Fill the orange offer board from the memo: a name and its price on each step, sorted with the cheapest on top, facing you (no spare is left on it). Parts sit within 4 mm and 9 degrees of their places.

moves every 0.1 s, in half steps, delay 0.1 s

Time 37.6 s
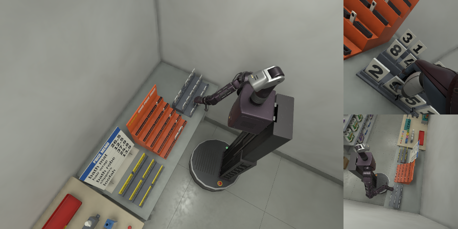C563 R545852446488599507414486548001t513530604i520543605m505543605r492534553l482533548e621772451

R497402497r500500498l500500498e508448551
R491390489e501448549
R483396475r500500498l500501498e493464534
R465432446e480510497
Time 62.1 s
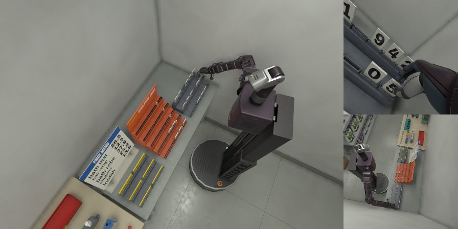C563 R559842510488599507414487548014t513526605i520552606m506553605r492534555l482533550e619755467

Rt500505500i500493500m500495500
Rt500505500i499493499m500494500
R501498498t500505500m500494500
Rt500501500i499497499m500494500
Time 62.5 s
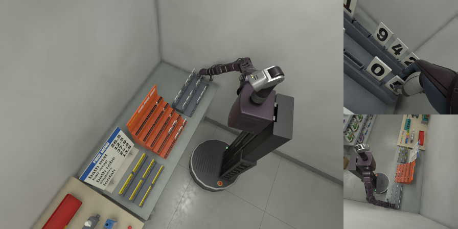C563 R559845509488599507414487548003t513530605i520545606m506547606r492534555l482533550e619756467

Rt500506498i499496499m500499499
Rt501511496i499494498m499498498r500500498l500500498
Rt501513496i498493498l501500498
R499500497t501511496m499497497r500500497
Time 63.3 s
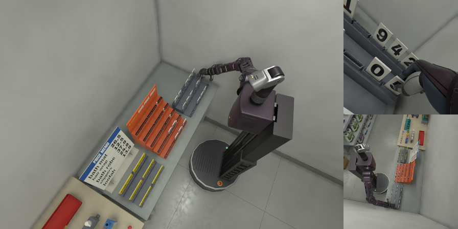C563 R559843509488599507414487548001t513531605i520544606m505545604r492534552l483534547e620754467

R499398496
R496392488
R489394475r500500498l500500498
R473418449
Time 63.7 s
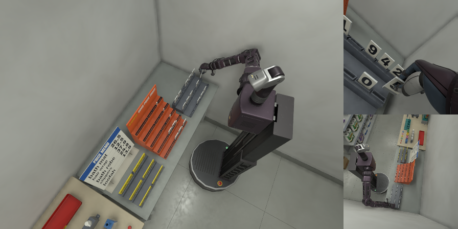C563 R559825509488599507414486549001t512531605i520543606m505546605r492534550l482534545e627739473

R458446423e509466505
R451478408i499494498r500501499l500501499e501510496
R447500400e497544489
R444514395e492574479
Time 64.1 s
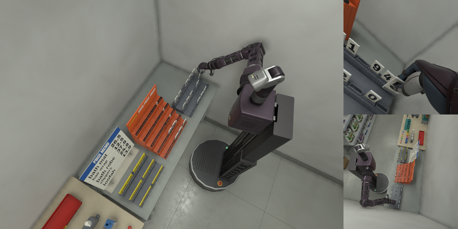C563 R552812495489599507414487548001t512531605i520543606m505546605r492534548l482534543e630731474

R444516395e488584473
R442516394r499501499e480590466
R444516395e473590461
R443514393e465590455
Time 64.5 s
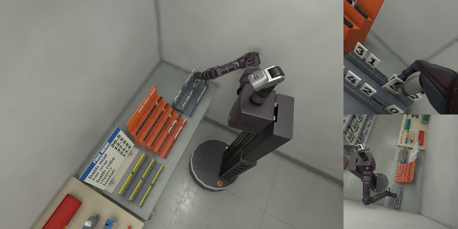C563 R540816474489599507414487549001t512531605i520543606m505546605r492535548l482535543e627748468

R445514393e458588448
R444514395e454584442
R446516396e449578439
R446516396e444570435
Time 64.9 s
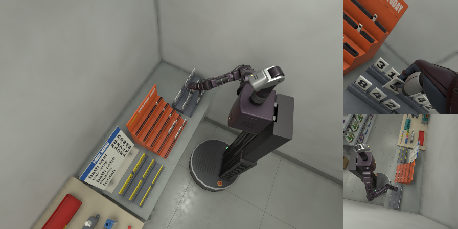C563 R529819453489599507414487548001t512531605i520543606m505546605r491535547l482535543e619767458

R446516398e441562430
R446516398e440556425
R446516398e441548424
R451530406t503511497r500501499l500501500e446538427
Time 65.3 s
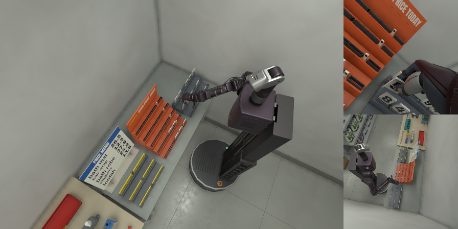C563 R518822432489599507414487548001t512531605i520543606m505546605r491535547l482535543e606780443

R459546421e456528435
R475554449
R490548478
R499532496
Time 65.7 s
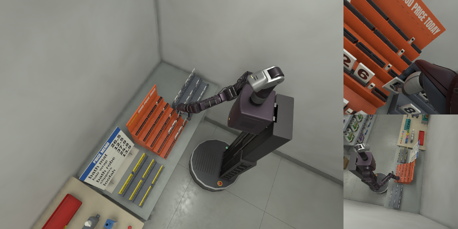C563 R509831415489599507414487548001t512531605i520543606m505546605r491536547l482536543e597787429

R503514499
hold
hold
hold
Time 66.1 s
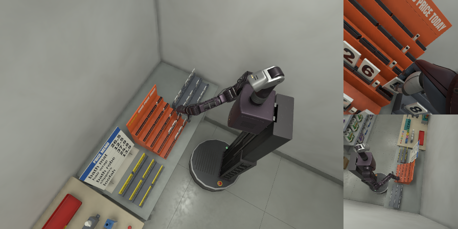C563 R509834415488599507413487548001t512531605i520543606m505546605r491536547l482536543e597787428

R498498499500502500500
R497500501497510497500
R496500501494518494500
R496500499492522491500
R496502499494518492500
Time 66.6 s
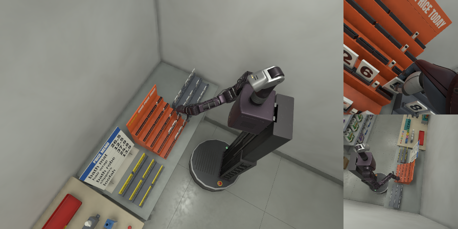C563 R509834416491599505417489554001t512531605i520543606m505546605r491536547l482536543e596788426

R498506499497510495500
R498510499
R498512499
R500512500
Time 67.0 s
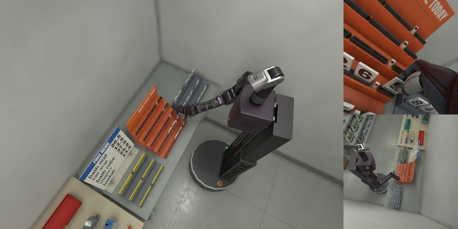C563 R509836416495600503421494561001t512531605i520543606m505546605r491536547l482536543e594788424

R501510498
R501512498
R499512497
R499512497
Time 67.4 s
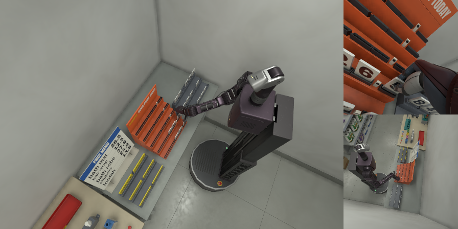C563 R509839416495600503421494561001t512531605i520543606m505546605r491536547l482536543e594788423

R499510497
R501512498
R501508498
hold
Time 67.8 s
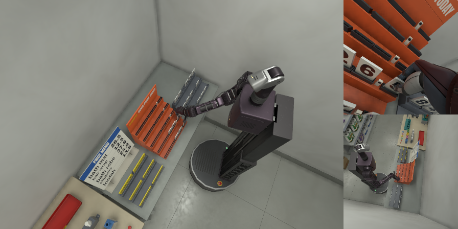C563 R509841416495600503421494561001t512531605i520543606m505546605r491536547l482536543e593789423

Rt503512496m500497499
hold
hold
Rt502508497i499496498m500498499
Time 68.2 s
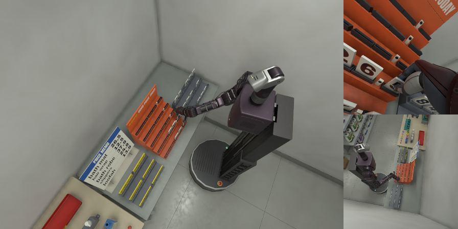C563 R509841416495600503421494561001t513531605i520543606m505546605r491536547l482536543e593789422

R499498497t501502500i500499500m500499500
Rt500499500i500501500m500501500
R498494499t500497500i500506501m500504500
R500476500t500496499i500506500m500506499r500500501
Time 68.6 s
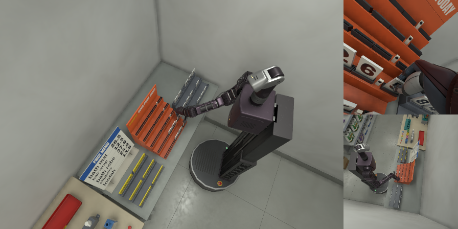C563 R509841416495600503421494561003t512529605i521543606m506546606r491536547l482536543e593789422

R500454500t501487499i499519499m500512500l500500502e501494515
R504432508t501491499i500516499m500509500r500498505l501498504e502492526
R507422523t500495500i500512499r500499503l501498505e512496521
R519438557i500503499r500498504l500499503e529496527
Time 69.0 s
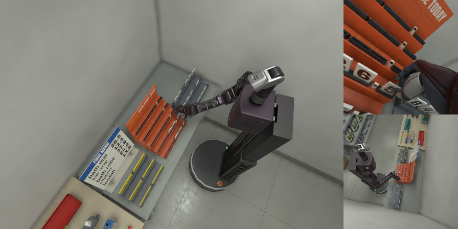C563 R509833417495600503421494561024t513520605i520556606m506557605r491535549l482535545e594788425

R530466586500498500500t500501500r500498503l500500502
R535486604502496501500
R536492607503496503500r500500502l500500501
R536494607503494503500l500500501
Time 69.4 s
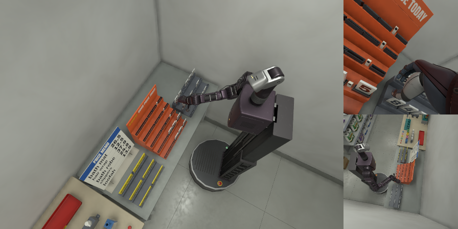C563 R514824432494600503420494560026t513520604i520559605m506558605r492533553l482534548e601785434

R535494604501494503500
R535494604501494503500r500501501e544448570
R536496607503494503500e541442566
R536496607504494501500e539440561
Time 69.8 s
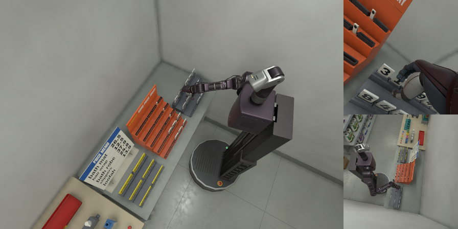C563 R522822458492600504418491556026t513520604i520559605m506558605r492534555l482534549e614773452

R535496604502494501500e530442554
R535496604501494503500e527442551
R534494606503496503500e522440547
R535496604503496503500
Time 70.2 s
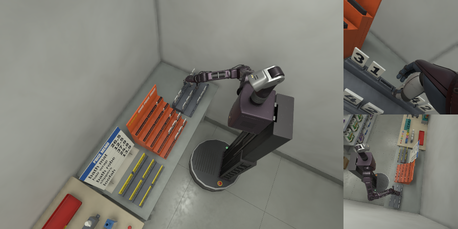C563 R529822477490599505416489552026t513520604i520559605m506558605r492534555l482534549e618764461

R534496606503494503500
R535498604501494503500
R532498599502496501500
R527498583502498501500
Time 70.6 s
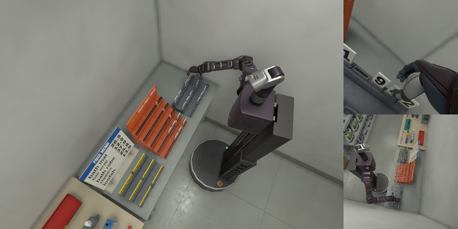C563 R536821499488599506414487549026t513520604i520559605m506558605r492534555l482534549e619752469

R521500564
R517502550500500500500
R515506543
R510518528
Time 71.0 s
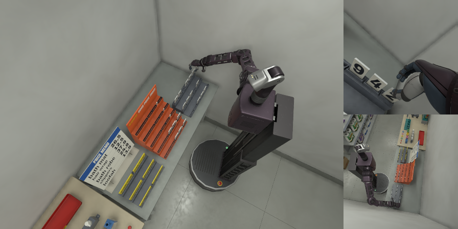C563 R541822514488599506413486548026t513520604i520559605m506558605r492534555l482534549e614743474

R505526510
R501522498500500500500
hold
R500500494
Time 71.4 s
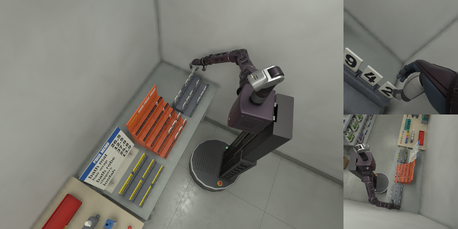C563 R542826519487599506413486548026t513520604i520559605m506558605r492534555l482534549e610745474

hold
Rt500502500i500499500m500498500l501499501
R500508494t500505500i500496500m500495500
R501524492501500498500
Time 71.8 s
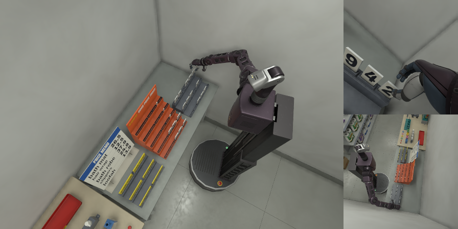C563 R542826519487599507413486548024t513521604i520558605m506557605r492534555l482533550e610746474

R501536492t500504500i500496500m500495500
R500538494t500504500i500496500m500495500
R500528494t500504500i500496500m500495500
R499514496t500504500i500496500m500495500
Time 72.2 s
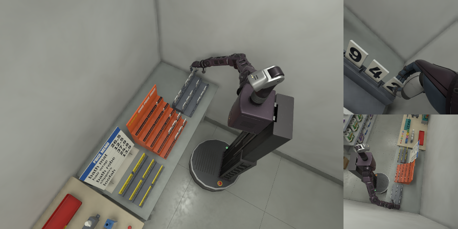C563 R542833518488599506413487548013t513526604i520553605m506551605r492534555l482533550e608754470

Rt500504500i500496500m500495500
Rt500504500i500495500m500495500
Rt500504500i500495500m500495500
Rt499500500i500495500m500499500
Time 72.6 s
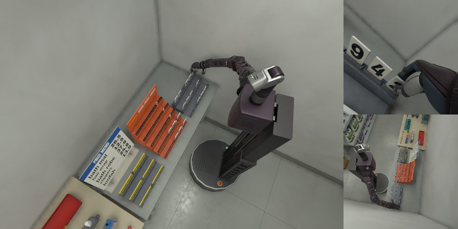C563 R542835518488599507413487548004t513530605i520548605m506546606r492534555l482533550e608755469

Ri500495500
Rt500505498i500499499m499496498
Rt501511497i499498499m499494498r500500498l500500498
Rt501512496i499498498m499494497
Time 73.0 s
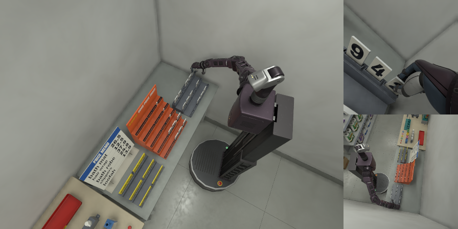C563 R542835518488599507413486548003t513529605i520544606m506545606r492534555l482533550e608755469

R499484497t501511497r500500497
R499462497t501510497l501500498
R502440494r500500498
R510430489t501509497i499496498r500500498l501500498
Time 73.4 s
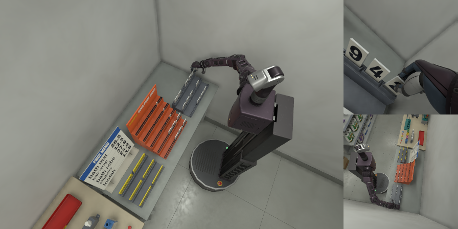C563 R542831518488599507413486548001t513532604i520546605m505545606r492534552l482533548e609751471

R514424484
R513416468r500500498l500500498
R505408453
R490418429t500509497r500500498l500500498
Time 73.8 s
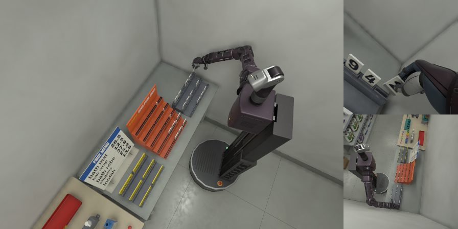C563 R545814515488599507413487548001t513532604i520546605m505544605r492534550l483533545e620733476

R473438411
R459464400
R453484400
R449500401i499496499r500501499l500501499
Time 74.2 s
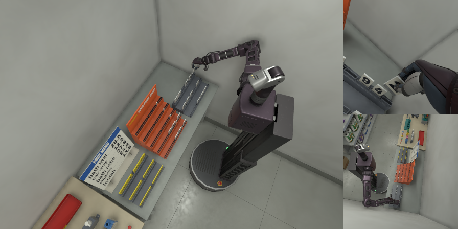C563 R540803500489599507413486548001t513532604i520546605m505544605r492534549l482533544e623730477

R447510400
R445512399
R443512399
R444512401r499501499l500501500
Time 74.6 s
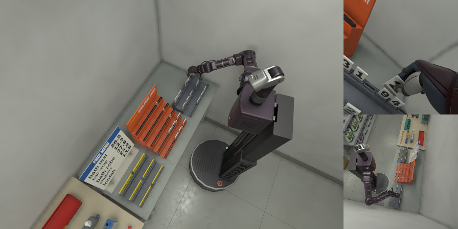C563 R530804480488599507413486548001t513532604i519546605m505544605r492534548l482534543e620747471

R444512401
R446512402
R446512402
R445514399
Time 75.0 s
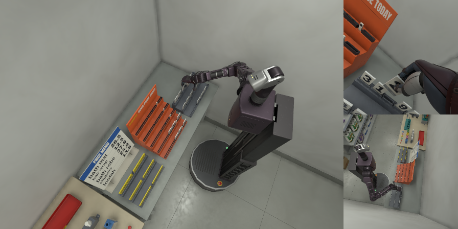C563 R517807457488599507413487548001t513532604i519546605m505544605r491535547l482535543e606768459

R446514402e435552443
R445512399e434544440
R446512402e433538436
R445512399e435534430
